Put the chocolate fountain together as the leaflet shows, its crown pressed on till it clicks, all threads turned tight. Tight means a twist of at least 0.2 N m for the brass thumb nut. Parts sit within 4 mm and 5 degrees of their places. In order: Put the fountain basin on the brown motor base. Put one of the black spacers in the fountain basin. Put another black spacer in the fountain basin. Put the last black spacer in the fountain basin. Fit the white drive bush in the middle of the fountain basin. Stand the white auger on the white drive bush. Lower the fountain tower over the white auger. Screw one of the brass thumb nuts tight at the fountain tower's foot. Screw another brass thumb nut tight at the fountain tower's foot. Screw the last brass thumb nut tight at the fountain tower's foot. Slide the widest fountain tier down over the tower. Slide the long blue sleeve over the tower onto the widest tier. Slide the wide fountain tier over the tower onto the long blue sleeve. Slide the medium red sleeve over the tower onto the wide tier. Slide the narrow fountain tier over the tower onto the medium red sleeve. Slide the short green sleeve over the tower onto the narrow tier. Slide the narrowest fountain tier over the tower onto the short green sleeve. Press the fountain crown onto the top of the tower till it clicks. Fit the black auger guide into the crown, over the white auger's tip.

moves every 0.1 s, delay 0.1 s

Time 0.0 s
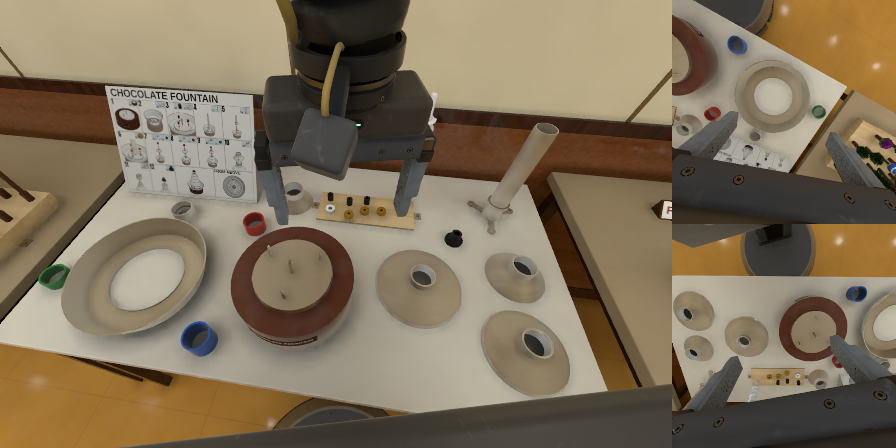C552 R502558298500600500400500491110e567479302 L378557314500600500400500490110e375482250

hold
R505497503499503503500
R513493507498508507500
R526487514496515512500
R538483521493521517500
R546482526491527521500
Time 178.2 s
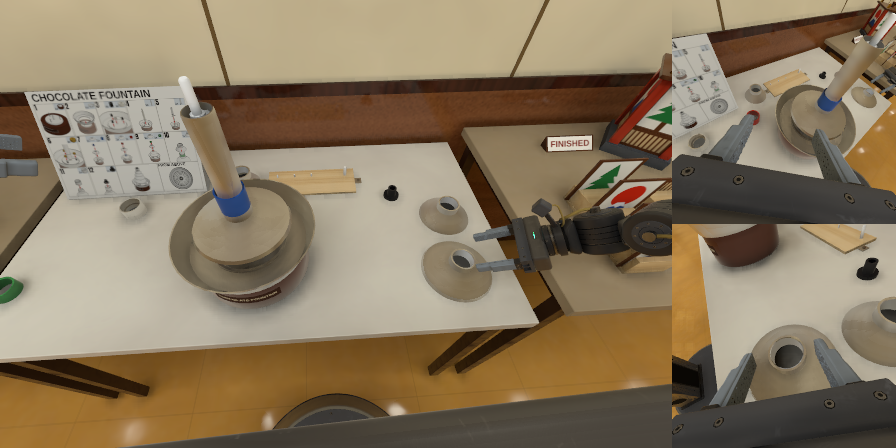C552 R581640339422560517522500598073e653558277 L390566333555558560573500432073e341549234

R491516502
R489522503
R489520503
R491518502
R493514501
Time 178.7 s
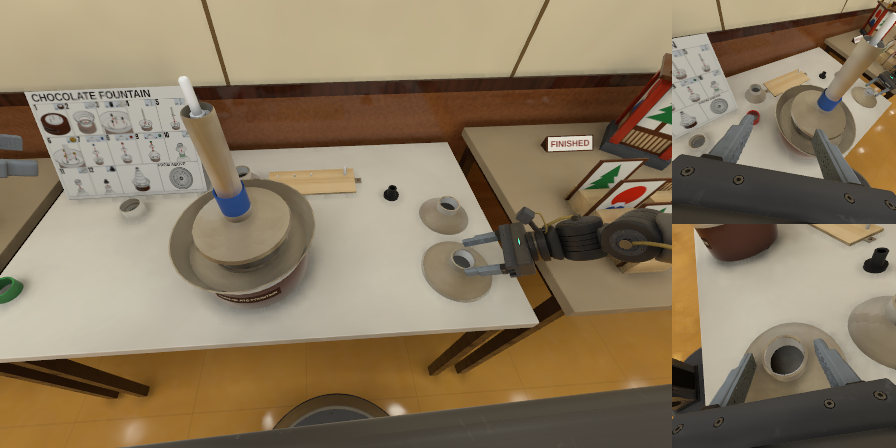C552 R577649340422560517522500598073e650562283 L390566333555558560573500432073e341549233

R496508500
R498503500
hold
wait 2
R500499500500499500460
R500499500500499500460
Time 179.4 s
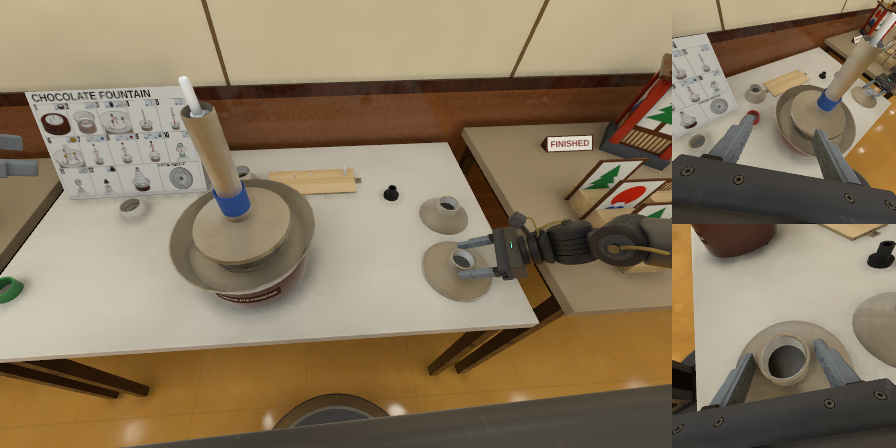C552 R576651340422560517522500598073e649563285 L390566333555558560573500432073e341549234

R500500500500500500460
hold
R500500500500500500460
R500500500500500500490
R500500500500500500490
R500500500500500500490
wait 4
R500488500
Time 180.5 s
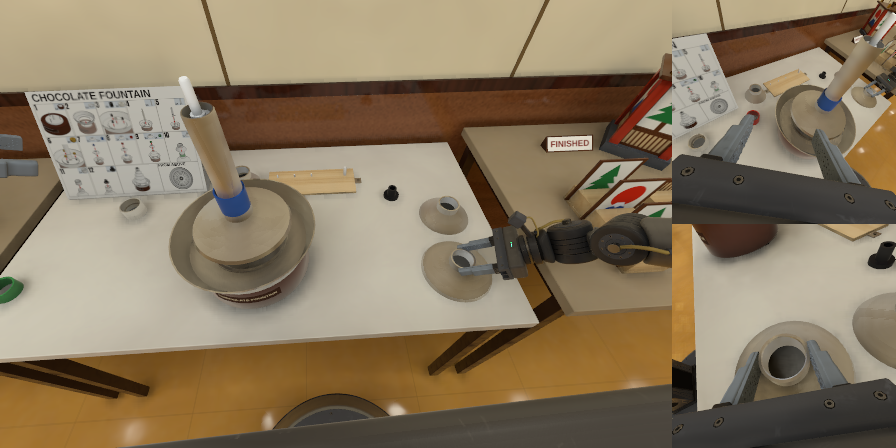C552 R575651340422560517521500598057e649563285 L390566333555558560573500432073e341549234

R498474500
R489456503
R478447504500499500500
R464445506500498500500e499481506
R455447508500498501500e494481516
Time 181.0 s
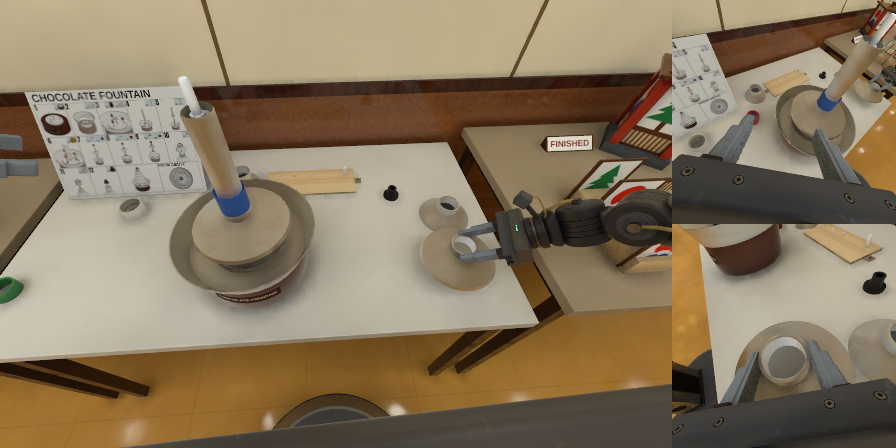C552 R570634341422561517521500598057e651558282 L390566333555558560573500432073e340549234

R450449509500498501500 L500500500
R450447508500498501500
R452446507500498500500
R453445506501498500500
R454445506
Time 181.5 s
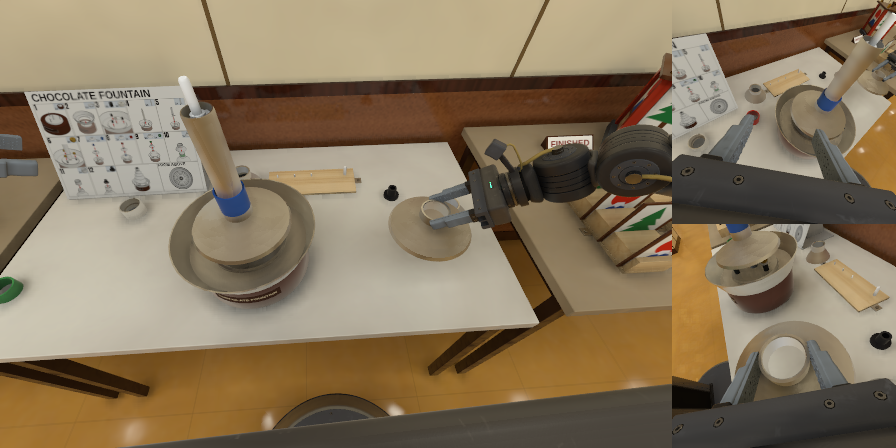C552 R547609345422561514518500598057e646549291 L390566333555558560573500432073e340549234

R455444505500498501500e478471526
R456443505e476467525
R457442504
R457442503501499500500
R458442503
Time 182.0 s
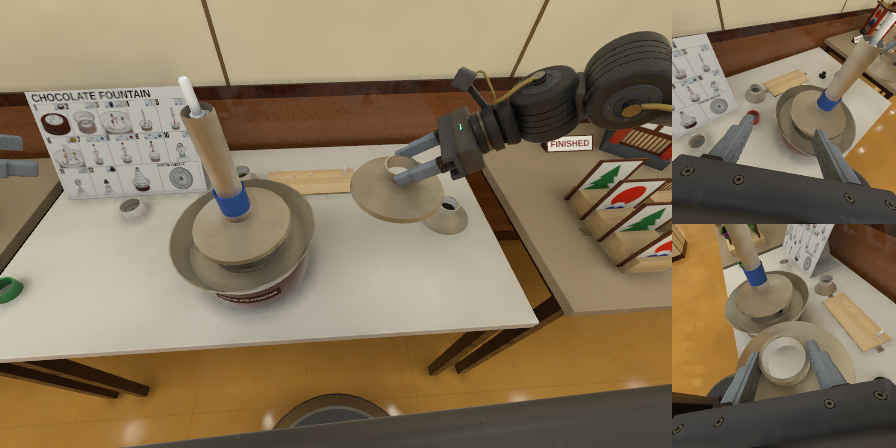C552 R525582347421560512516500599056e635535304 L390566333555558560573500432073e341549233

R458442502
R458443502e466462514
R456443501e462460512
R455443501e460461510
R453445500e458465509
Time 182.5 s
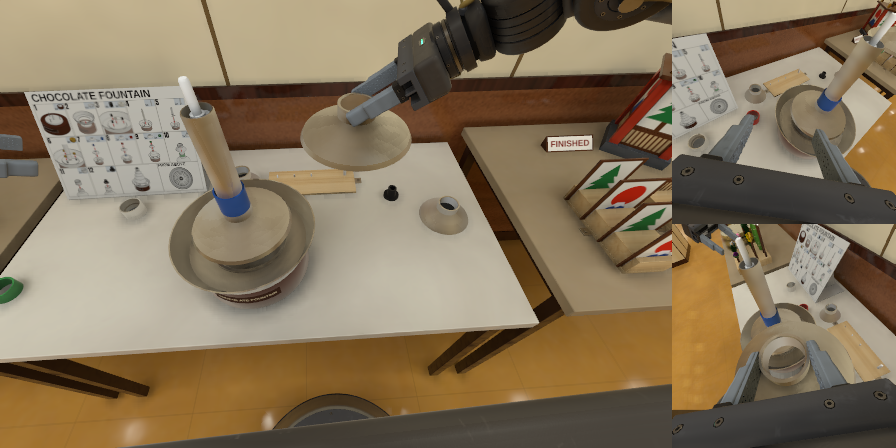C552 R504554348421561512515500599056e619517312 L390566333555558560573500432073e340549233

R452447499e456466507
R448451498500501501500e451466505
R446455497500502501500
R441462496500503501500
R437471495
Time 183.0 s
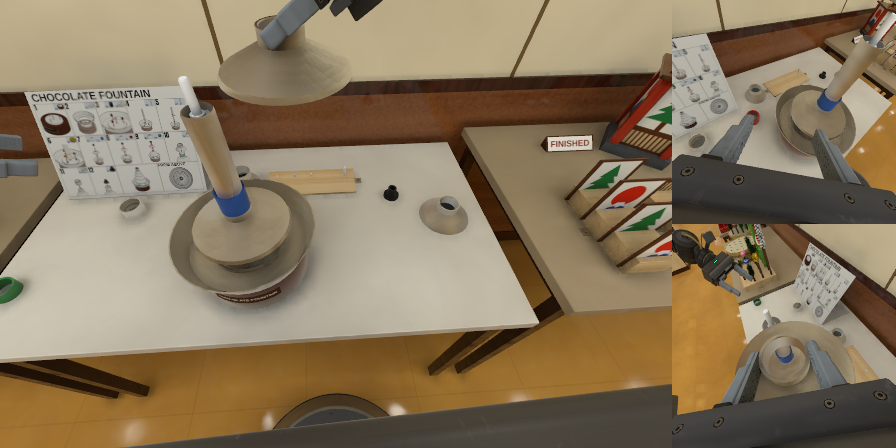C552 R479530348421560513516500599056e596500315 L390566333555558560573500432073e341549233

R433485495500503500500
R435498495501504500500
R451519496
R470536498
R489548500500501501500e492521516
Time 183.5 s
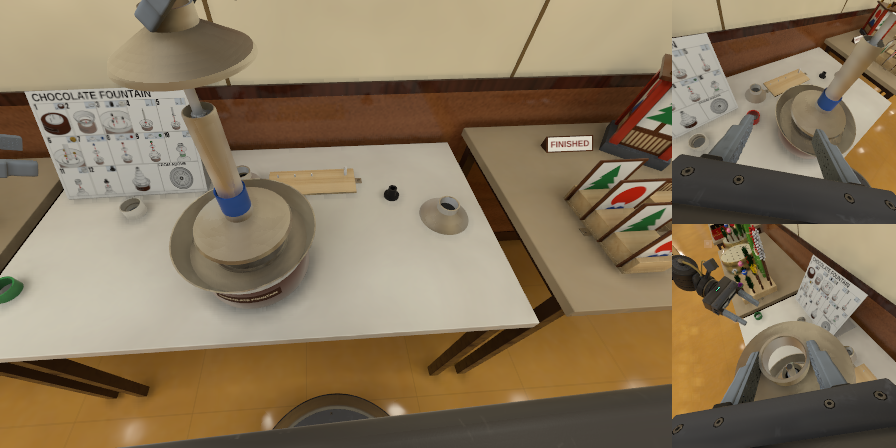C552 R451529346422561517521499598056e568494317 L390566333556557560573500432073e341549234

R499549501e500522515
R502541500
R501531499
R500516499
hold
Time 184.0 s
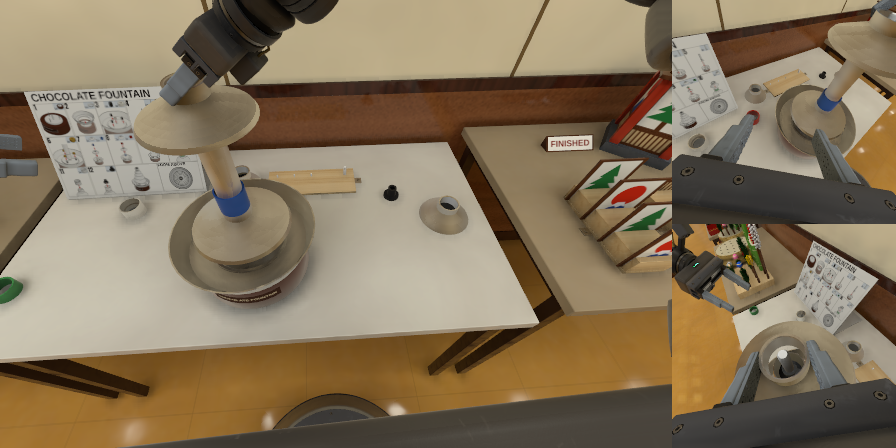C552 R449549345422560517522500598056e565504324 L390566333555558560573500432073e341549233

hold
hold
hold
hold
R500505500
R501511500
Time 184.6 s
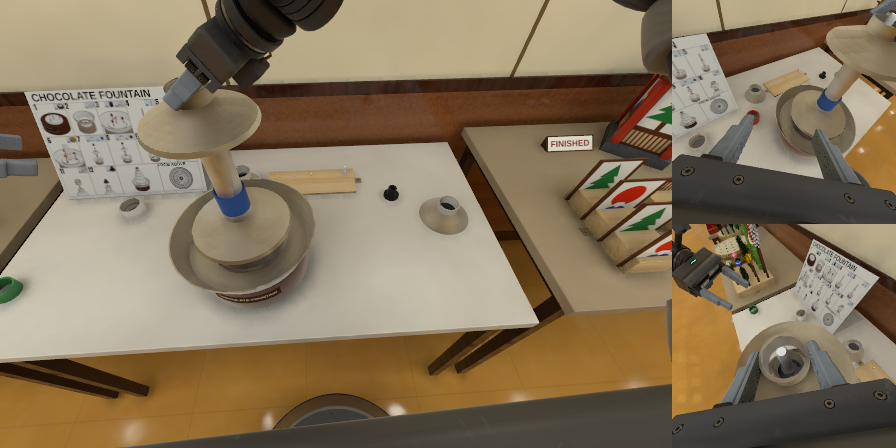C552 R449549346422560517522500598056e565504324 L390566333555558560573500432073e341549233

R501516500
R501518500
R501524500
R500532499
R500539499
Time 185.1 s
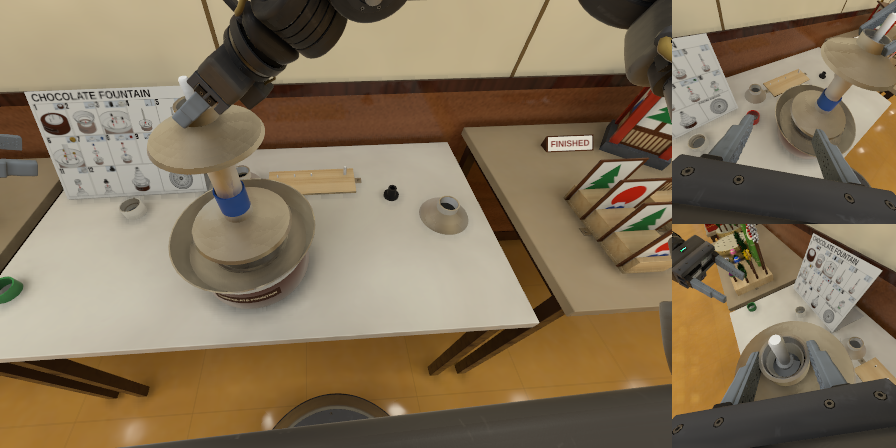C552 R449557346422560518522500598056e565509326 L390566333555558560573500432073e341549233

R501545500e498526512
R501548500e498527511
R501546499
R500541499
R500535499
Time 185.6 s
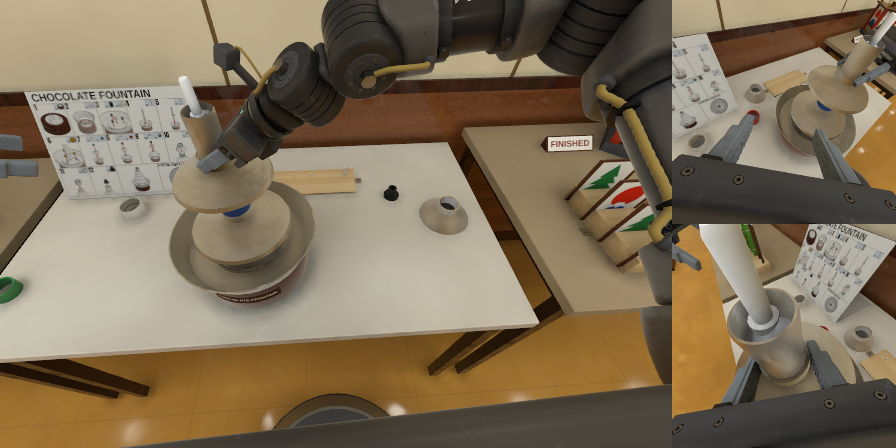C552 R449578346422560518522500598056e564522332 L390566333555558560573500432073e341549233

R500526499
R501518499
R501509500
hold
hold
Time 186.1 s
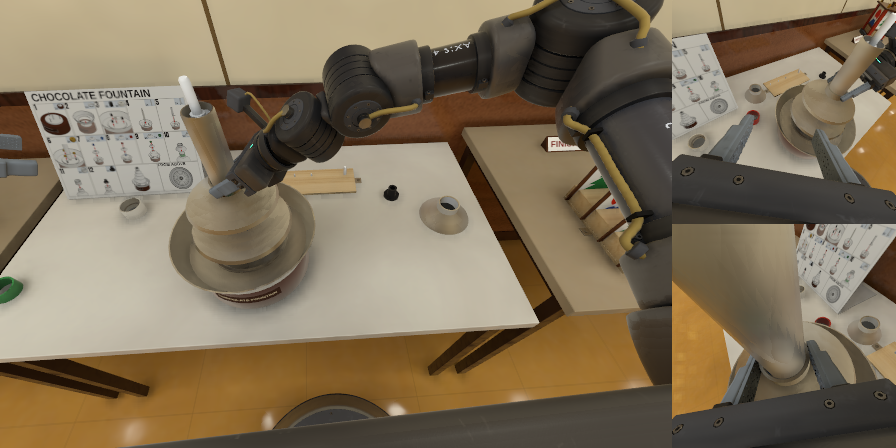C552 R449590345422560517522500598056e564530334 L390566333555558560573500432073e341549233

hold
R500500500500500500517
hold
hold
R501500500
hold
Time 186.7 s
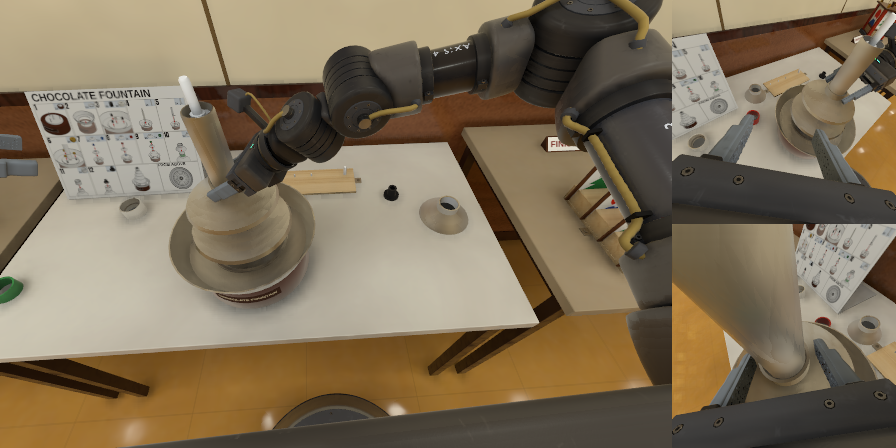C552 R449591346422560517522500598073e564531335 L390566333555558560573500432073e341549234

hold
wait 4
R510492497 L501509507500501499500
R521484495 L502519514501502499500
R537474495e537478492 L504533524501503499500
R548471496e548475488 L505541531501504499500
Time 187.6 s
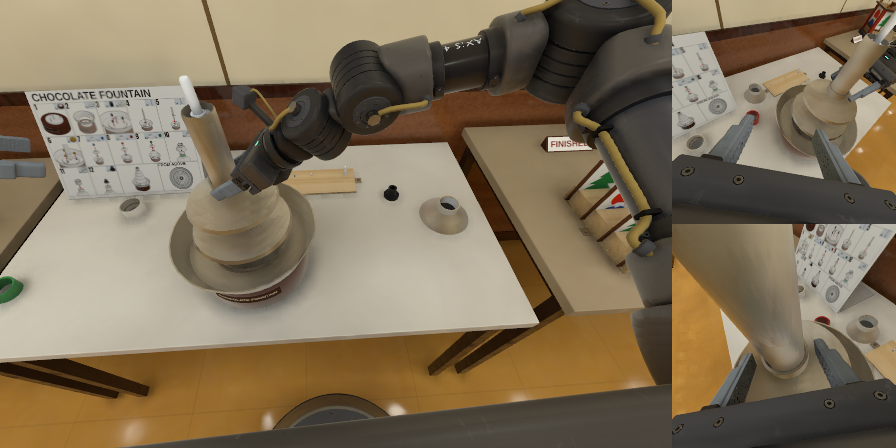C552 R453588345422560518522500598073e568529334 L391569335557557559572500431073e341550235

R559474502499501498500 L505549536501505498500
R565481509499502497500 L504551538502506498500e504513534
R568487515499502496500 L504553539502506498500
R570490516499502496500 L504552540502506499500
R571491515499503497500e560497472 L505554540502506499500
